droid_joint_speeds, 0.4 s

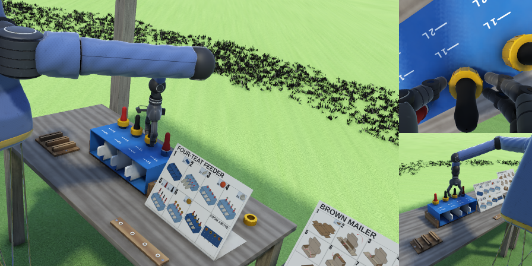R joints 89 36 -108 96 -71 -3 104, 780 -207 185, 0 1 -100, 70 71 0, 65, tips 0 -45 177, 15 43 178, -15 43 178. Torso joints 883. Base. Camera -664 -1280 1093, 79 45 -43, 55 -83 14

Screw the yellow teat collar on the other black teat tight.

[0.14, -0.06, -0.22, 0.01, 0.14, 0.10, -1.78, 0.57, 0.000, 0.000, 0.000, 0.000, 0.000, 0.000, 0.000, 0.000, 0.000, -0.004, 0.000, 0.000, 0.000]
